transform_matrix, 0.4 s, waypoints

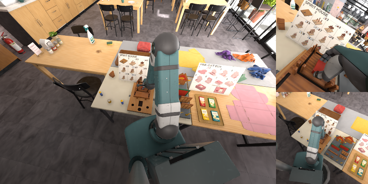R 502 -52 112, 11 20 -97, 89 -45 1, 42, tips 16 18 124, 21 75 125, 4 75 125. Base. Head -17 58. Camera 6 153 864, 51 -15 -85, -29 -96 0
matrix: 0.439 0.891 0.113 0.502 0.868 -0.453 0.201 -0.052 0.231 0.010 -0.973 0.112; gripper: 0.042; thumb: 0.016 0.018 0.124; index: 0.021 0.075 0.125; middle: 0.004 0.075 0.125
base: 0.000 0.000 0.000
head: -0.296 1.012

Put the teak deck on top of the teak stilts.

matrix: 0.439 0.891 0.112 0.502 0.869 -0.453 0.201 -0.052 0.229 0.009 -0.973 0.112; gripper: 0.051; thumb: 0.016 0.012 0.124; index: 0.021 0.081 0.126; middle: 0.004 0.081 0.125
base: 0.000 0.000 -0.001
head: -0.305 1.012
